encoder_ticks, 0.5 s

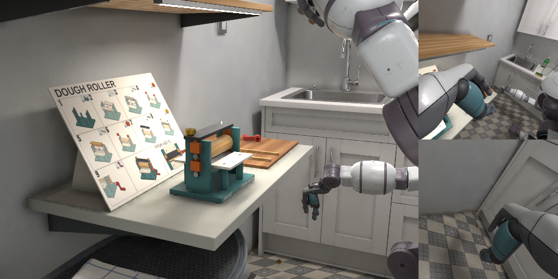R joints 24 36 -1 102 1 -66 62, 593 -530 432, 3 -2 -100, 69 -73 3, 34, tips 21 21 153, 21 96 155, 9 55 92. L joints 139 88 -49 118 145 -86 35, 385 299 1292, -34 -55 -76, -85 53 0, 24, tips 22 -36 153, 30 -80 155, 6 -80 155. Torso joints 281. Base. Camera 151 1437 1249, 43 -87 -23, -90 -44 0
2323,2458,2041,3205,2065,1300,2758,34,21,21,153,21,96,155,9,55,92,3633,3044,1486,3396,3701,1073,2450,24,22,-36,153,30,-80,155,6,-80,155,281,0,0,2048

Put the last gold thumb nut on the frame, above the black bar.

2322,2458,2041,3206,2063,1299,2758,34,21,21,153,21,96,155,8,55,92,3632,3046,1486,3396,3703,1072,2448,24,22,-36,154,30,-80,155,6,-80,154,281,28,-69,2048
